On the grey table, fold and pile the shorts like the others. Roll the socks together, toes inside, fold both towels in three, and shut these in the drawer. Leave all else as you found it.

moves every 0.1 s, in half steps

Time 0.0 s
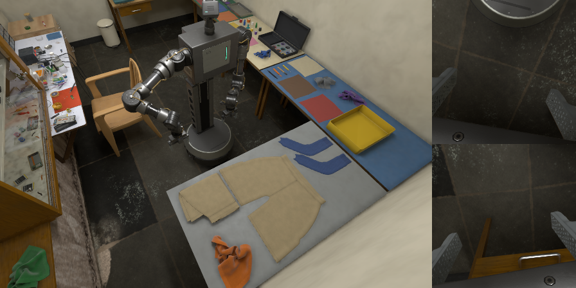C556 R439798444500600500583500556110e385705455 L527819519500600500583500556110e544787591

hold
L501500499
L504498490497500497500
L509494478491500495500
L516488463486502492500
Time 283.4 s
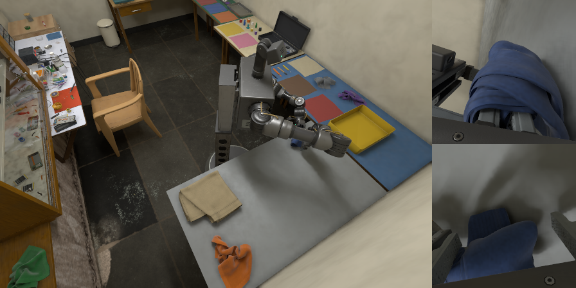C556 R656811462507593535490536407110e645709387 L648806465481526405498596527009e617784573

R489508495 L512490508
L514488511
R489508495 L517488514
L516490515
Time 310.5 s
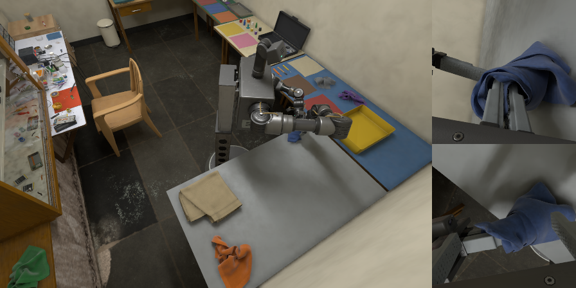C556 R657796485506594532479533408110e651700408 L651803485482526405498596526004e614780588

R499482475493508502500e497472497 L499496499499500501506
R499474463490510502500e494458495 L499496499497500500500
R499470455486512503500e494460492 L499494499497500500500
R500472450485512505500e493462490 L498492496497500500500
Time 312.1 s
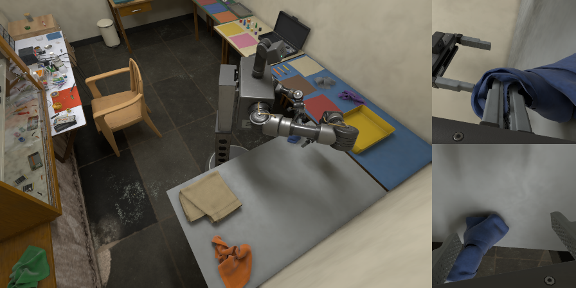C556 R653786446489598518430505429110e642689384 L651794482482503402494600504004e612783585

R491498451500522514500 L501480493487500502500
R492498462500518511500 L501482493490500502500
R495500476500512508500 L500488494493500502500
hold
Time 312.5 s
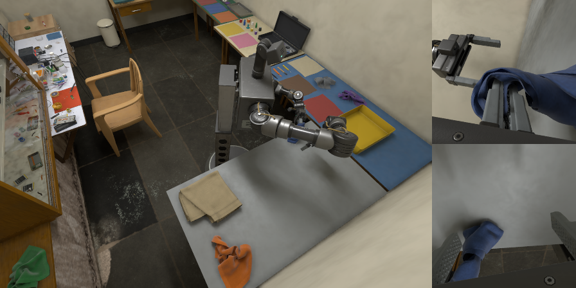C556 R652786439484597520422500437110e638690376 L651791480482496402493600498004e612784583

R500500497
hold
hold
hold
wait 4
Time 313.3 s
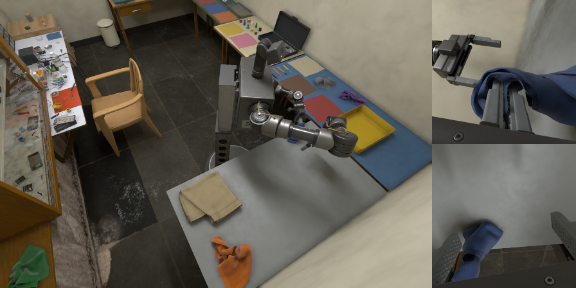C556 R652786439483597520422500437110e638690376 L651791481482496402493600497004e611784583

R500498500500494497497
R499496499500486492500
R499496499500476489500
R497494497500470486497
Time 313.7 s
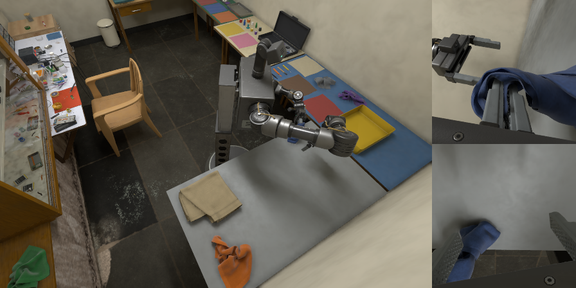C556 R652785439487597518430504428104e638689376 L651791481482496402493600498004e612784583

R499494499501466484500
R500492497499466483497
R499492499499466483500e497482503
R500492500499466483497e497482503
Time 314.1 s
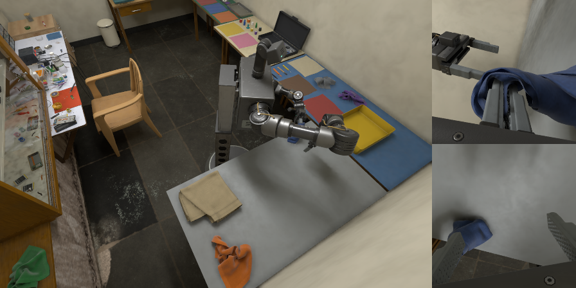C556 R651784439494599516451511414098e638686376 L651791481482496402493600498004e612784583

R500494500501466484500e496486499
R500494500501466484497
R501496501499466483500 L500500500
R500496503499466483497
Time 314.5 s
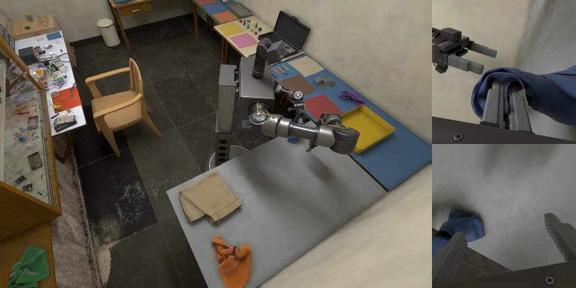C556 R652783439502599516474516405092e637683376 L651791481482496402493600498004e612784583

R500496503499466483500
R500496503501466484497
R500496503501466482500
R502496504501468482497
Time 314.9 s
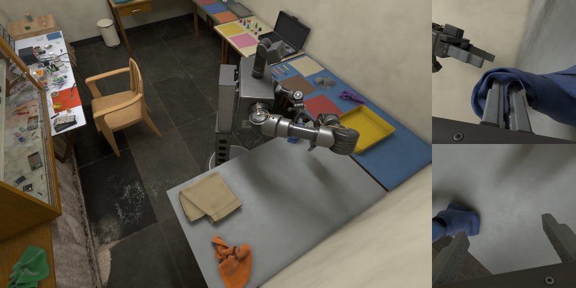C556 R652782440508598517496518402089e636683375 L651791481482496402493600497004e612784583

R503496506502468480500
R503498508504470479497
R500498511505470477500e491508480
R499498513505470477497e492510485
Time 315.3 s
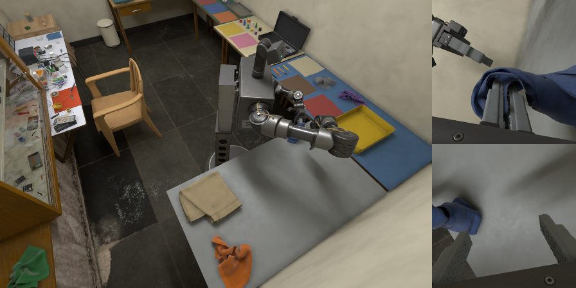C556 R652782441520595523523518404080e635685372 L651791481482496402493600498004e612784583

R500496514505470477500e491512480
R501496517505470477497
R501496520505470477500
R501496520505470477497
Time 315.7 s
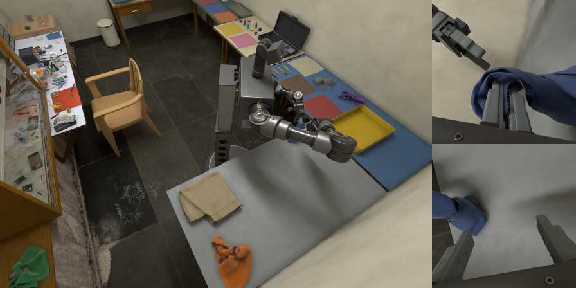C556 R652781445529590531545516412074e633688369 L651791481482496402493600498004e612784583

R499496521505470477500
R499496521505470477497
R499498521505470477500
R498498523505470477500
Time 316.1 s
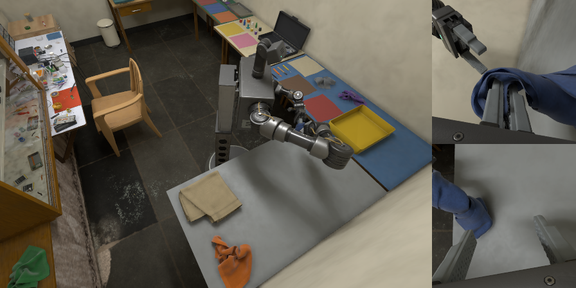C556 R652780449535584541565510425071e631694364 L651791481482496402493600498004e612784583

R496496521505470477500
R496496521506470479500
R496496521508470480500e474544467
R498498523512472481500e471548464
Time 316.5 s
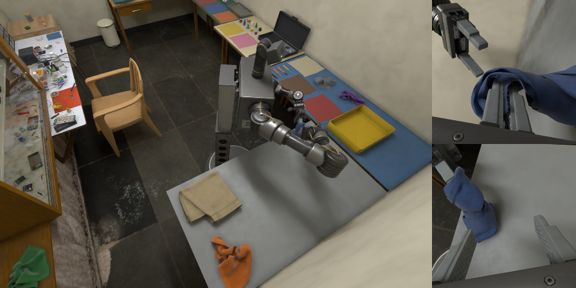C556 R651780454537577553580502440071e627703358 L651791481482496402493600498004e612784583

R495500523518474484500e462556459
R495504523524474487500e455564460
R494508524528474488500
R495510523528474488500
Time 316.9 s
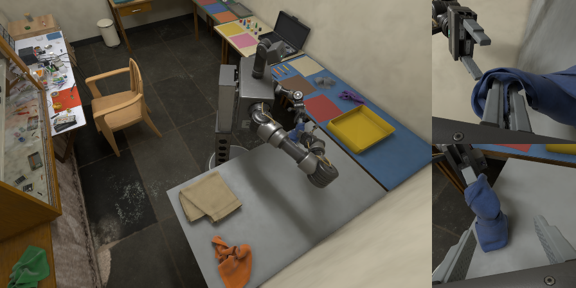C556 R650781459532564570590503456071e620714351 L651791481482496402493600498004e612784583

R494514524528474488500
R492516523526476486500
R492518523528476488500
R492518523527476489500
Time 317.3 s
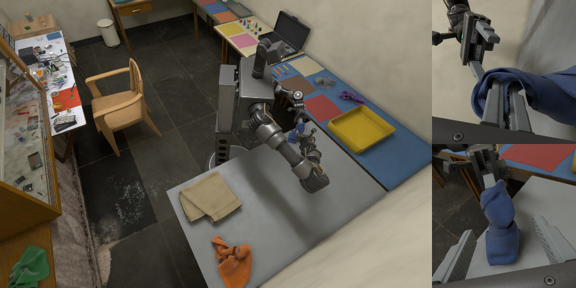C556 R649784463523547585596502473071e614726348 L651791481482496402493600498004e611784583

R494516519522480491500
R495512514517484491500
R496508507
hold
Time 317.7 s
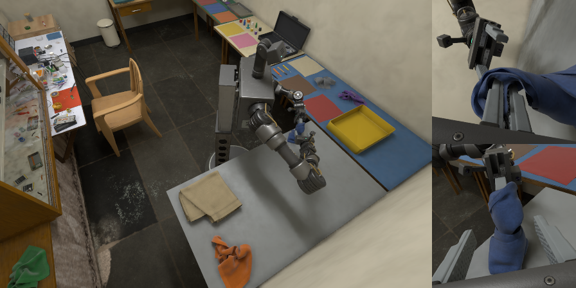C556 R648786465517537591598500482071e614732350 L651791481482496402493600498004e611784583

hold
hold
R502502507
R503506514
R505510524
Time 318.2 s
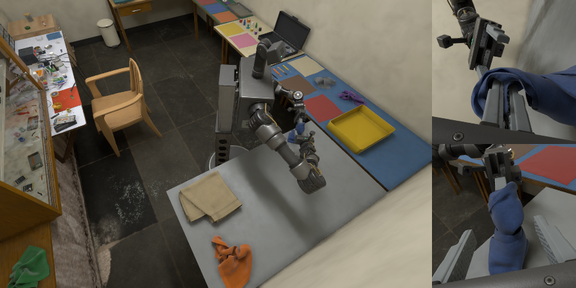C556 R648787467517537591598500481071e615733351 L651791481482496402493600498004e612784583

R505512530
R505512535
R507514534
R507514534e525512529
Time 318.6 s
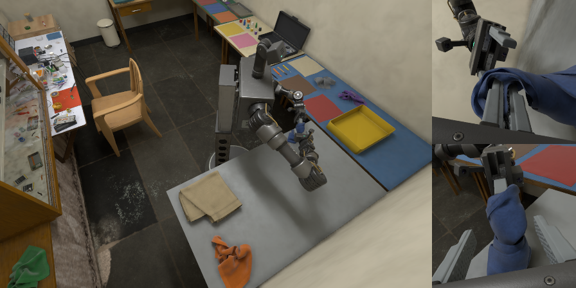C556 R649790473517537591598500481071e619736356 L651791481482496402493600498004e612784583

R507514531
R506510525
R503510520
hold
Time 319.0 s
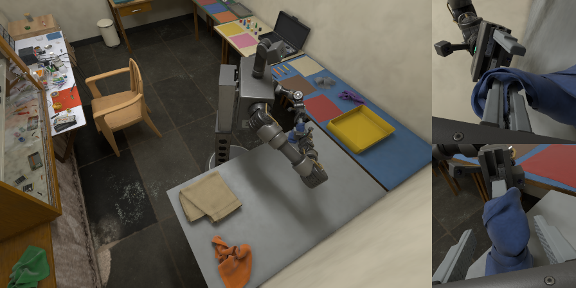C556 R651792479517537591598500481071e622739360 L651791481482496402493600498004e612784583

hold
R500500500
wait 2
R500500500501500501494
hold
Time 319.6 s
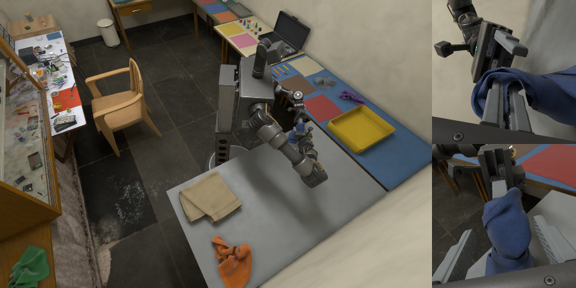C556 R651792479517537591598500481071e622739361 L651791481482496402493600498004e612784583

hold
R500498500500500500494
hold
R500500500500500500494
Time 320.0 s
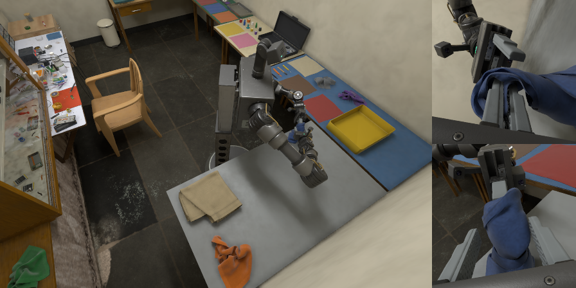C556 R651792479517537591598501481059e622739361 L651791481482496402493600498004e612784583

hold
R500500500500500500494
hold
R500500500499500499494
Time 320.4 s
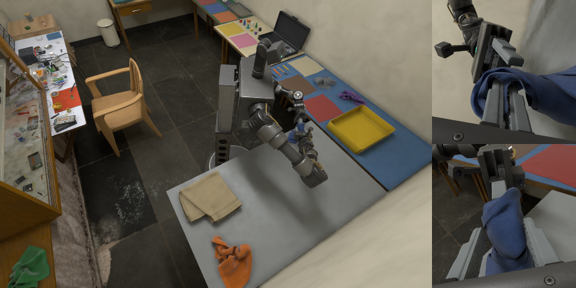C556 R651792479517537591598501481048e622739361 L651791481482496402493600498004e612784583

hold
R497500500500500500494
hold
R499500501500500500494
